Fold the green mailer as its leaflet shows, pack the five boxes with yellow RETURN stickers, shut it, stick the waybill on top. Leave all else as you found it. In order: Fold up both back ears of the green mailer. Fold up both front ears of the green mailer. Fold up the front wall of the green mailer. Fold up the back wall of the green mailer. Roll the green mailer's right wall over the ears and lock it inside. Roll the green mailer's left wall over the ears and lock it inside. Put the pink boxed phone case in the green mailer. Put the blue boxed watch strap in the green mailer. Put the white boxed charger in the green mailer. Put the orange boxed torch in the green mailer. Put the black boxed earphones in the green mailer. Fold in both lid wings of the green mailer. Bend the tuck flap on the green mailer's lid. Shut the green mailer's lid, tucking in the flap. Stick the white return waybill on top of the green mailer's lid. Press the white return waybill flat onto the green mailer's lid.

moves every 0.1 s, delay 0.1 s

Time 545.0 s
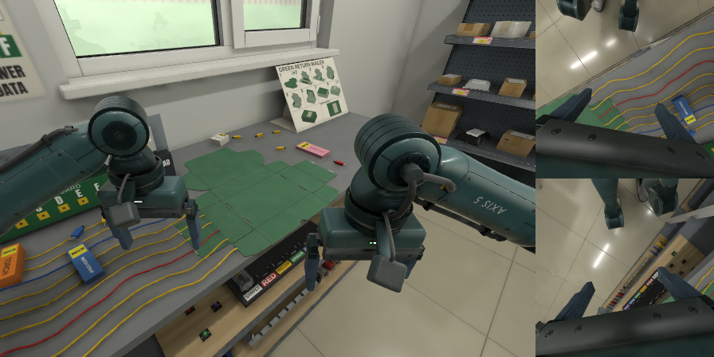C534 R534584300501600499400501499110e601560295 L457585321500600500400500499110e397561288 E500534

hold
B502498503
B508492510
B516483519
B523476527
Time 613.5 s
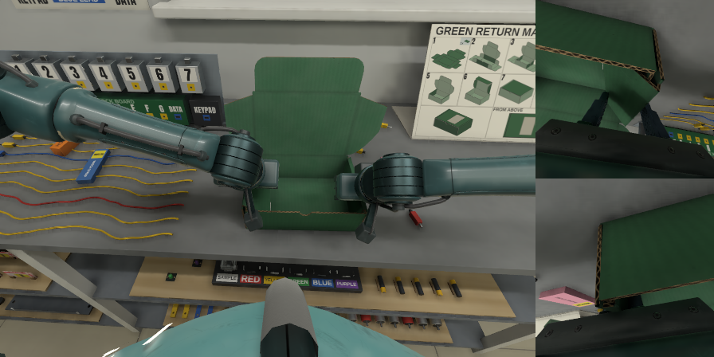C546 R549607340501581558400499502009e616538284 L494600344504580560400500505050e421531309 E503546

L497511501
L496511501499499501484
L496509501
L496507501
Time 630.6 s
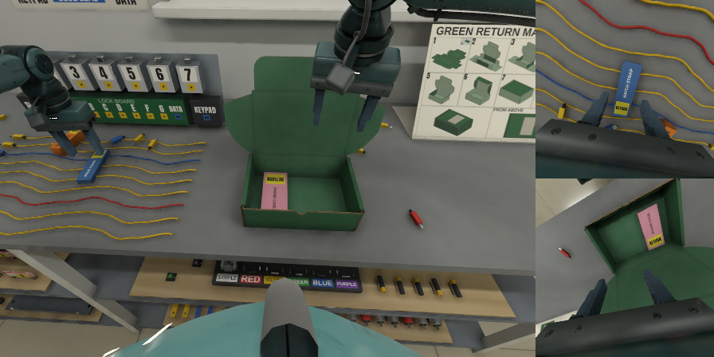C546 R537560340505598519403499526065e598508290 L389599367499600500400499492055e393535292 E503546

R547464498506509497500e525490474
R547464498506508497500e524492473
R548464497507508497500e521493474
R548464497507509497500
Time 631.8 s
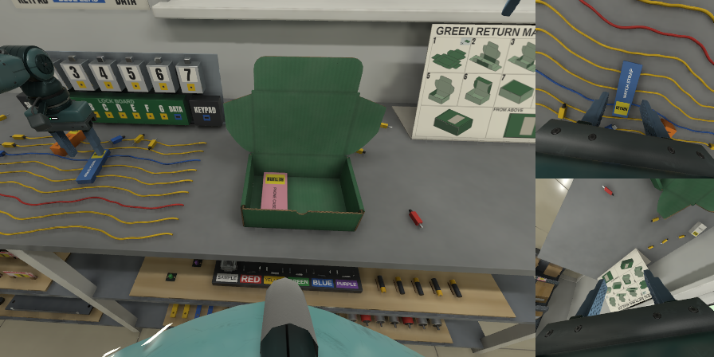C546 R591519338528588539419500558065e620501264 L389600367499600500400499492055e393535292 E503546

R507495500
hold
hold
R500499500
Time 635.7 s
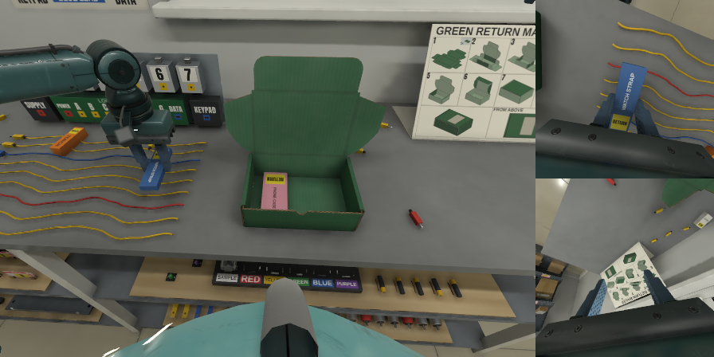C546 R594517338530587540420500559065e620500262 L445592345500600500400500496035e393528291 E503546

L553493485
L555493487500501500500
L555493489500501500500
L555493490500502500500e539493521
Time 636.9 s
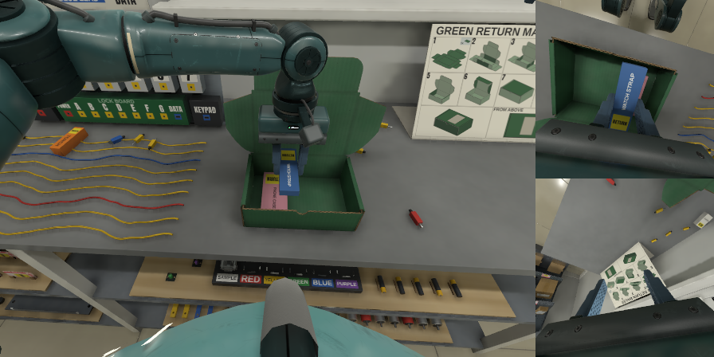C546 R594517338530587540420500559065e620500262 L516584336500600499400500502035e443522312 E503546

L547501504e548502495
L538504504
L529506504501501499500
L518509503
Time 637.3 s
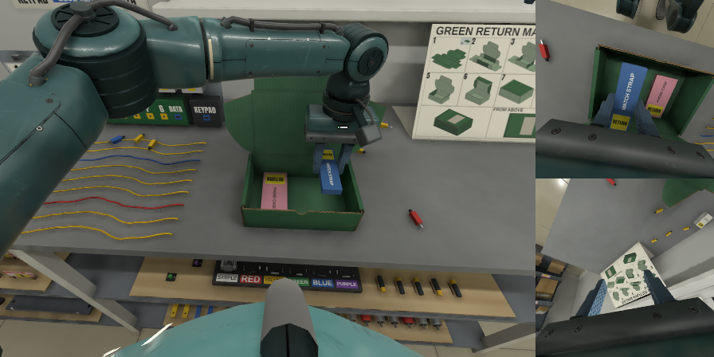C546 R594517338530587540420500559065e620500262 L534585337499600500400499504035e463523310 E503546

L509510502
L504507501
hold
hold
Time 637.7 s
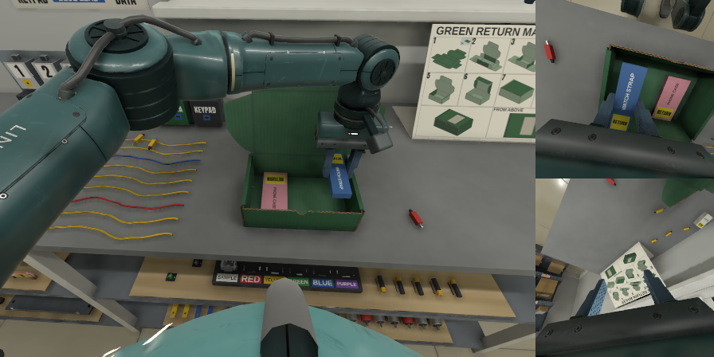C546 R594517338530587540420500559065e620500262 L538588338500600500400500505035e469526309 E503546

L499500500
L499501501
L496504505
L494508508499499500500
L494517508
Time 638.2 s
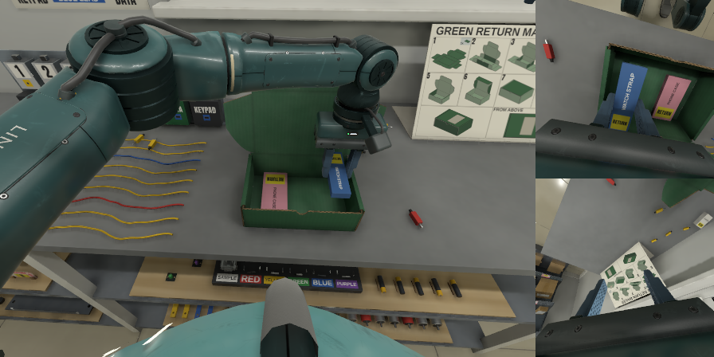C546 R594517338530587540420500559065e620500262 L537589339500600500400500505035e468527310 E503546

L496525506
L498529503
L499529502
L500526500
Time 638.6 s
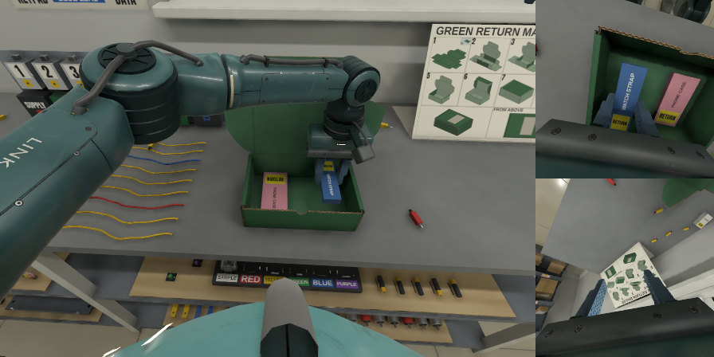C546 R594517338530587540420500559065e620500262 L535598341500600499400500504035e468533310 E503546

L500522500e503510500
L500517500e501505499
L500512500
L500508500
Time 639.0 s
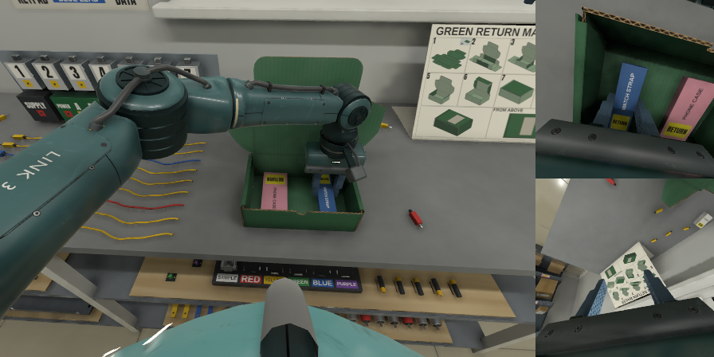C546 R594517338530587540420500559065e620500262 L535608342500600500400500504035e469537310 E503546

L500505500
L500503500
hold
hold
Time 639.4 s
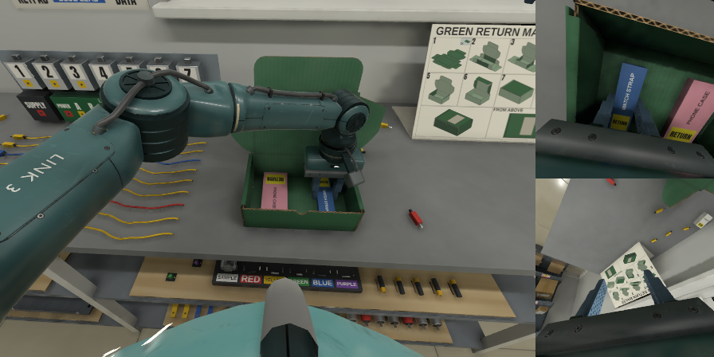C546 R594517338530587540420500559065e620500262 L535609342500600500400500504035e469538311 E503546

L500500500500500500500
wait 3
R509500499 L500500500500500500514
R519500499 L500499500500500500509
R529500498 L500492500
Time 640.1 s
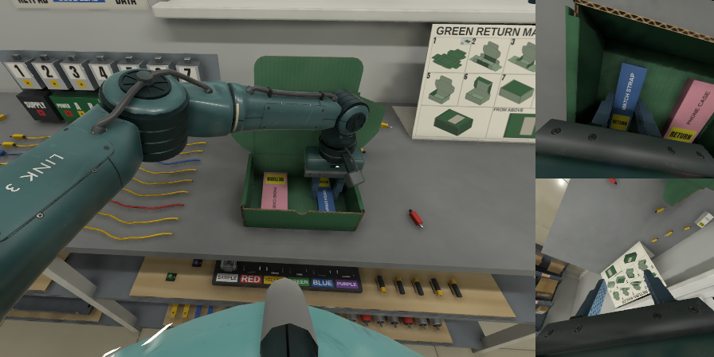C546 R597517338530587540420500559065e621501262 L535609342500600500400500504042e469538310 E503546

R534500498 L500482500
R532500498 L500471500
R526500498 L499464500
R519500498 L493459501
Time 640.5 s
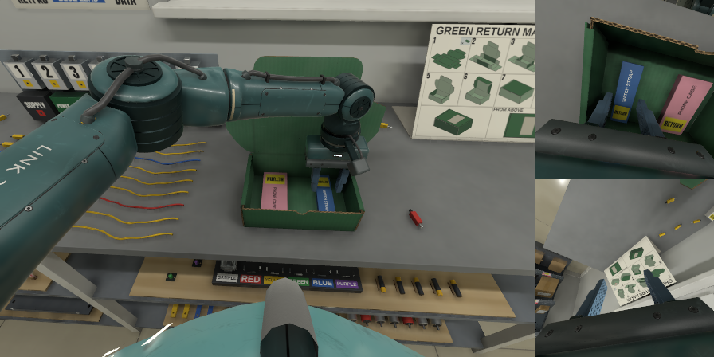C546 R609517338530587540419500559065e625505258 L535601342500600500400500504044e468535311 E503546

R514500499 L485461500e483474501
R507500499 L469473501
L456488501
L449497502
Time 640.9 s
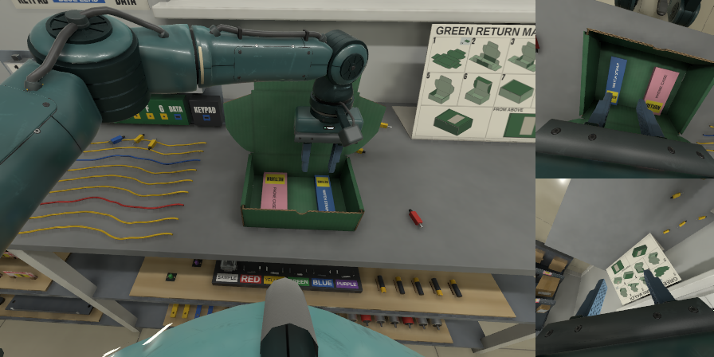C546 R614517337530587540419500559065e626507256 L526587342500600500400500504044e460525312 E503546

L449499501
L449500501499500501500e453495497
L449499501e455494494
L450498501e455496491
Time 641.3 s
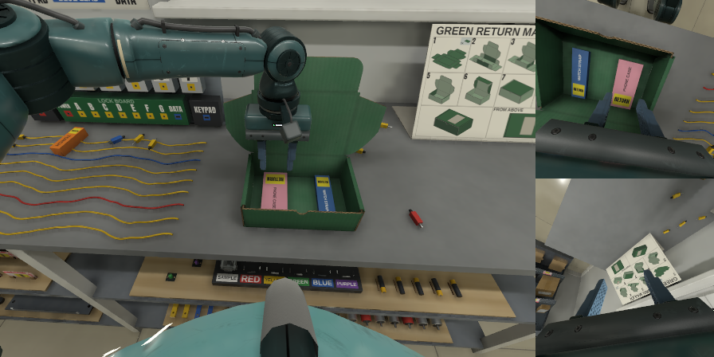C546 R614517337530587540419500559065e626507256 L505587342500600500400500504044e439523312 E503546

L449498501e456498489
L454498500e461499488
L459498500e465499487
L466498500
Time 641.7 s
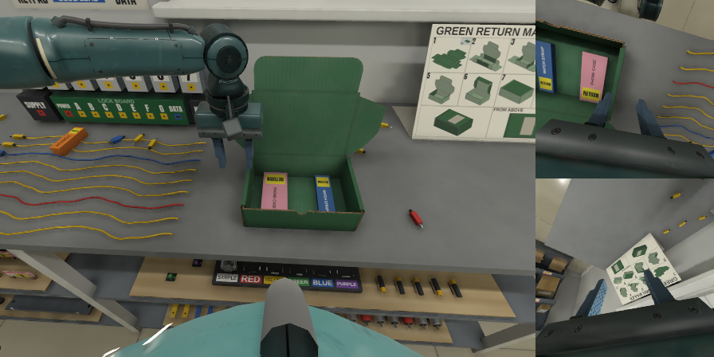C546 R614517337530587540419500559065e626507256 L484586342500600500400500504044e421522307 E503546

L472499501
L479500500
L486501500
L492500500
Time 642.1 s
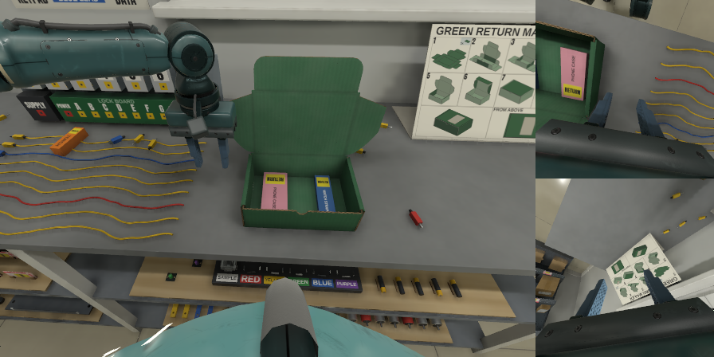C546 R614517337530587540419500559065e626507256 L473585342500600500400500504044e411523303 E503546

hold
L500500500
hold
B500500501
B500497510
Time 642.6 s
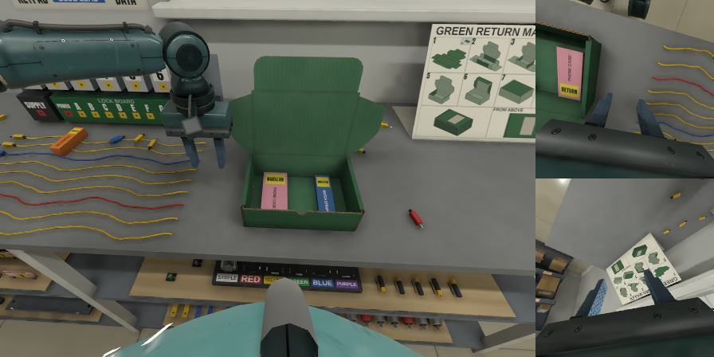C546 R614517337530587540419500559065e626507256 L472585342500600500400500504044e409523303 E503546

B501493526
B501487544
B502484558
B502482564
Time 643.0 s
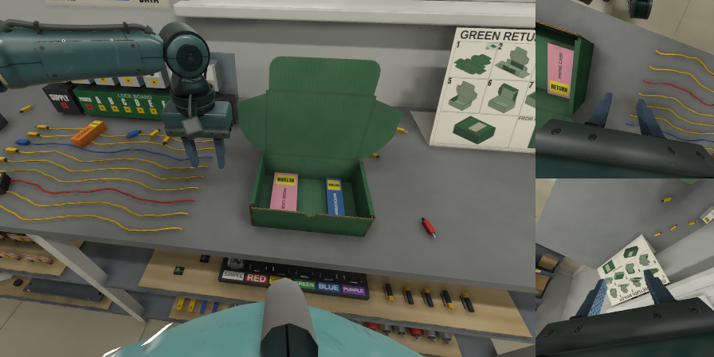C546 R614517337530587540419500559065e626507253 L472585342500600500400500504044e410523305 E503546

B503482565
B502483558
R501500500 B502487546
B501492529
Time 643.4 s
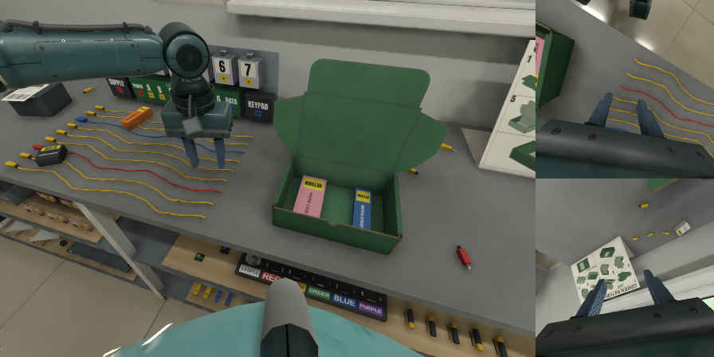C546 R614517337530587540419500559065e626506254 L472585342500600500400500504044e410523304 E503546

B500497513
B499496514
B498492528
B498487547
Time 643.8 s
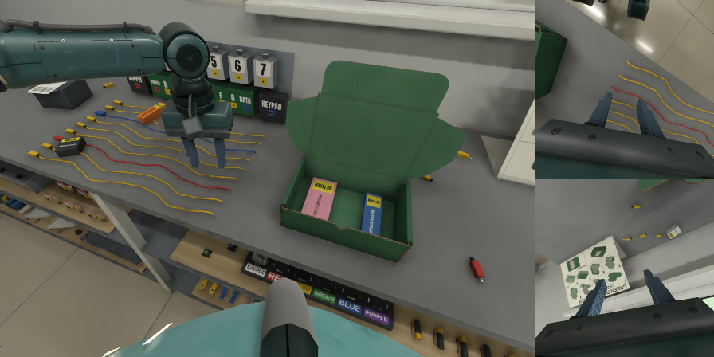C546 R614517337530587540419500559065e626507255 L472585342500600500400500504044e410523304 E503546

B497483559
B497481565
L500500500 B497481563
B497484556
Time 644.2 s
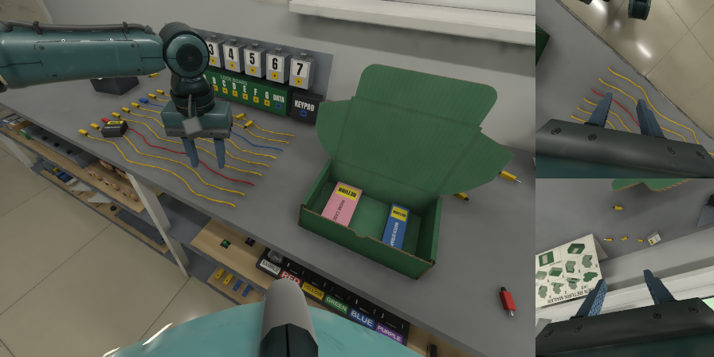C546 R614517337530587540419500559065e626507253 L472585342500600500400500504044e410523305 E503546

B498488541
B499494523
B499497512
B497496517
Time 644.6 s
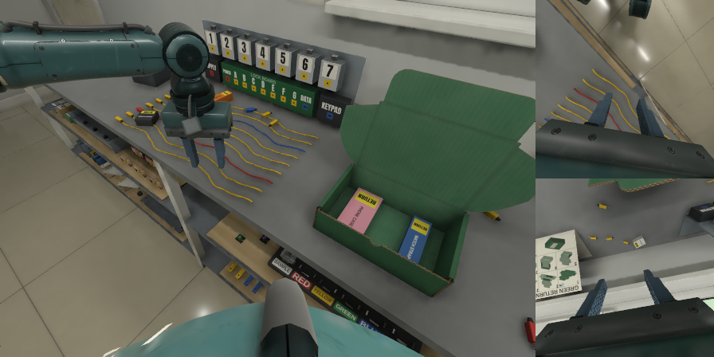C546 R614517337530587540420500559065e626507256 L472585342500600500400500504044e409523303 E503546

B495492533
B494488550
B493485562
B492483567
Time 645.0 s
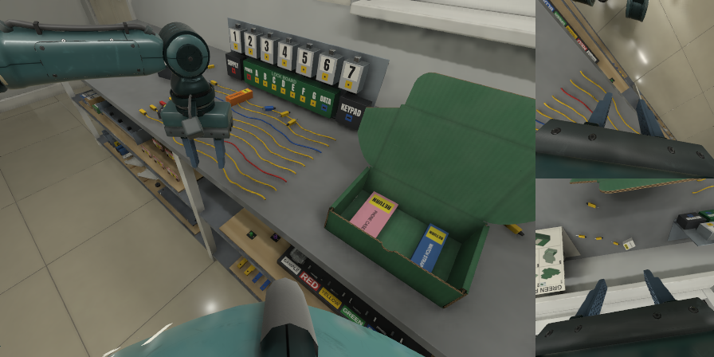C546 R614517337530587540419500559065e626507254 L472585342500600500400500504044e411523305 E503546

B491484564
B492486555
B495490540
B498494523
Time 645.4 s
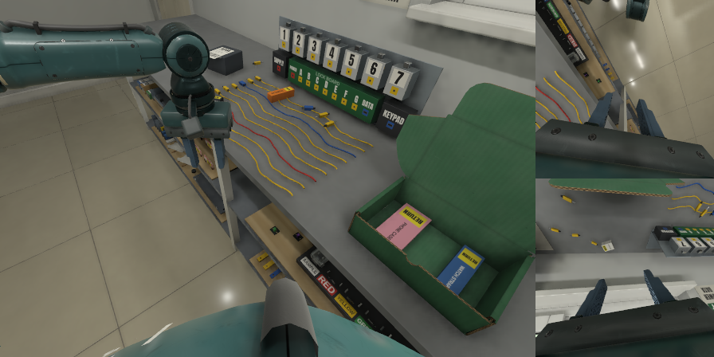C546 R614517337530587540419500559065e626507255 L472585342500600500400500504044e410523304 E503546

hold
hold
hold
hold
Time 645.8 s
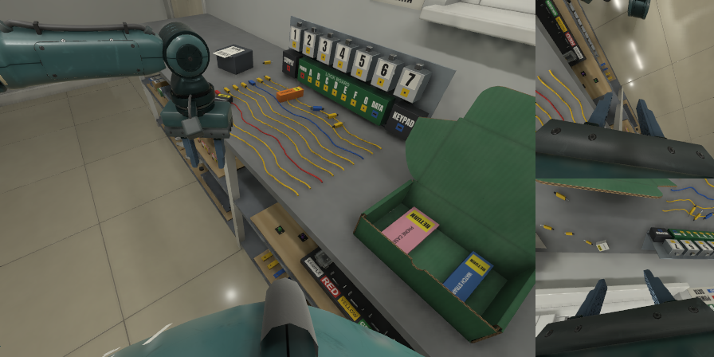C546 R614517337530587540419500559065e626507256 L472585342500600500400500504044e409523302 E503546

hold
E493498
E471491
E438481
E403471
E376463
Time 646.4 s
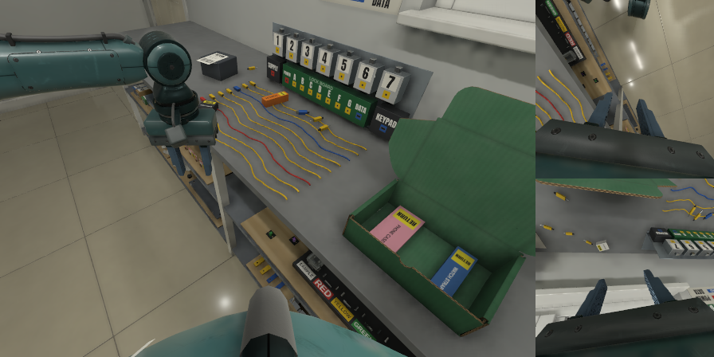C544 R603518347526587543414500551065e623507267 L461586339500600500400500494044e403523293 E498544

E361459
E359458
E372462
E398469
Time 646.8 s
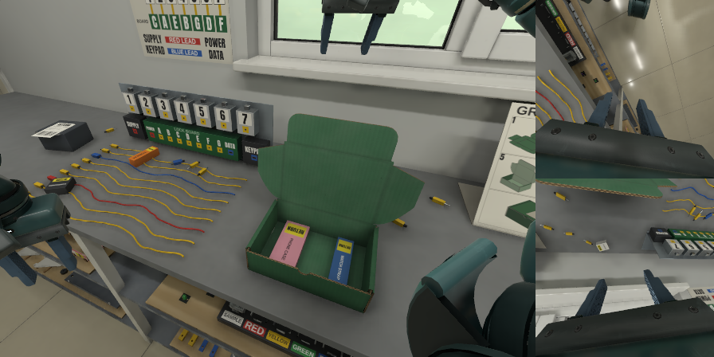C535 R527521380500587550400500499065e585511322 L410590299500600500418500443044e383527230 E467535

E434480
hold
hold
hold
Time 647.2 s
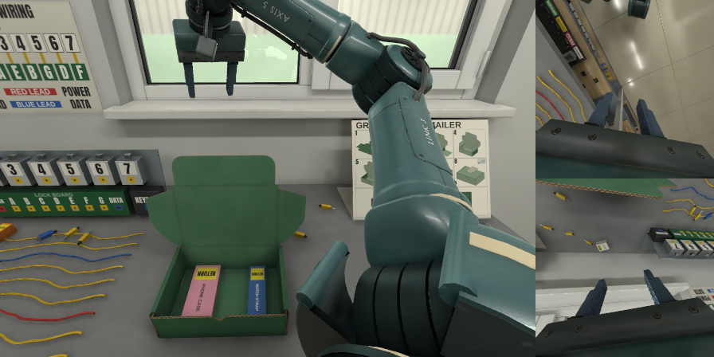C529 R472524378482587547406500465065e546514344 L390592261500600500442500418044e389530187 E446529

hold
hold
hold
R501508505500500500517
R503517511
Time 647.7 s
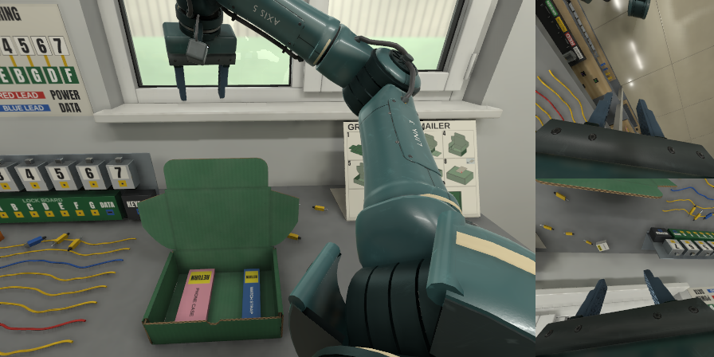C529 R469524377482587547407500463065e544514345 L389593260500600500444500417044e390530185 E446528

R505527517
R506533521
R507540524
R507543527
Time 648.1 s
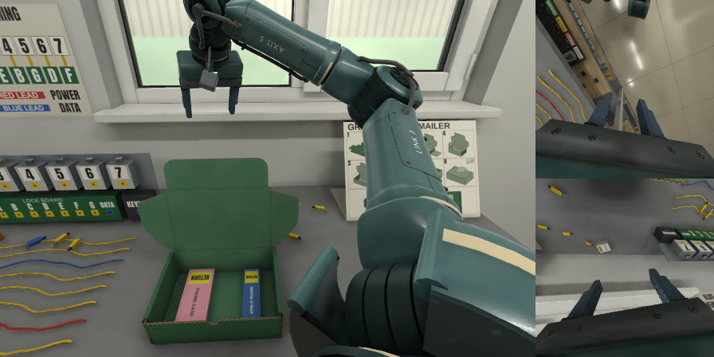C529 R471536385482587547407500463082e548519346 L389593260500600500444500417044e390530185 E446528

R508544527
R508545528
R508544528
R508543528
